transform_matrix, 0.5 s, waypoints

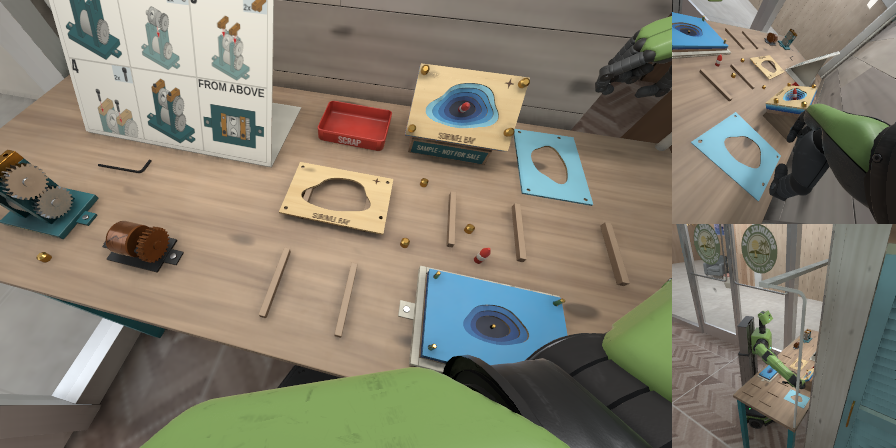R 477 -528 133, 14 -1 -99, 23 97 2, 23, tips 16 20 106, 16 74 107, 6 43 75, -10 41 66. Base. Head -8 58. Camera 119 -10 421, 53 -7 -85, -14 -99 0
matrix: -0.964 0.228 0.137 0.477 0.229 0.973 -0.009 -0.528 -0.136 0.023 -0.991 0.133; gripper: 0.023; thumb: 0.016 0.020 0.106; index: 0.016 0.074 0.107; middle: 0.006 0.043 0.075; ring: -0.010 0.041 0.066
base: 0.000 0.000 0.000
head: -0.141 1.011

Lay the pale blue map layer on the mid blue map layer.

matrix: -0.929 0.365 -0.064 0.445 0.364 0.931 0.026 -0.527 0.070 0.001 -0.998 0.021; gripper: 0.024; index: 0.016 0.073 0.107; middle: 0.006 0.043 0.074
